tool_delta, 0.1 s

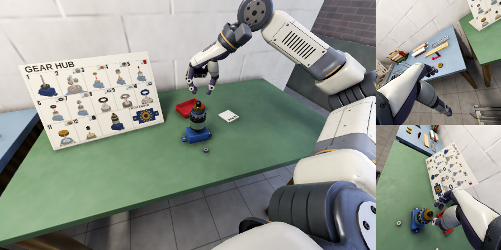R 42 227 432, 0 100 0, -97 0 25, 27, tips 15 25 125, 23 67 125, 6 68 125, -10 40 66, -22 39 60. L -596 203 -109, 0 100 0, 58 0 -81, 96, tips 15 12 123, 21 -106 124, 4 -106 125, -13 -107 122, -28 -104 102. Base. Head -35 41. Camera 1293, 0 65 76, 100 0 0

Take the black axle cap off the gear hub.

R500502502500500500501t500500500i500500500m500500500r500500499l500500499 L500500500
